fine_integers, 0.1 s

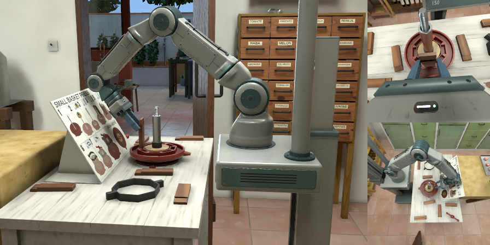R 476 -117 130, -65 0 -76, 0 100 -1, 41. Base. Camera 139 1315 456, 11 -97 -21, -99 -11 0
47603,-11725,13045,-85,-24299,75,4070,0,0,0

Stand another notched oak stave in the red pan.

48149,-11721,13535,-83,-24294,86,4070,1,0,0
